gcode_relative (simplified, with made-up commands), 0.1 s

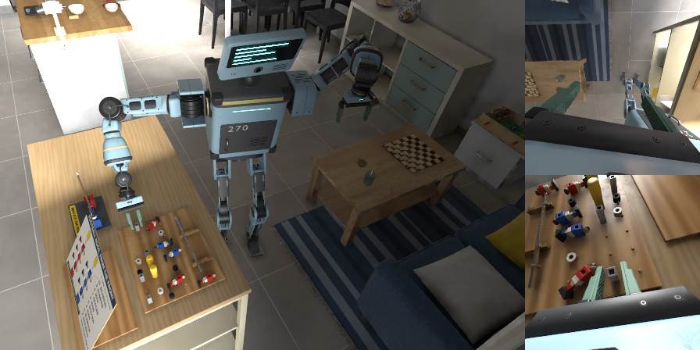R 344 -548 43, 71 15 -69, 21 -98 0, 29. L 334 367 513, 0 0 -100, 0 -100 0, 110. Base. Camera 1423 -359 1403, -67 23 -71, 25 97 8

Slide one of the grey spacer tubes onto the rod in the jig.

G4 P0
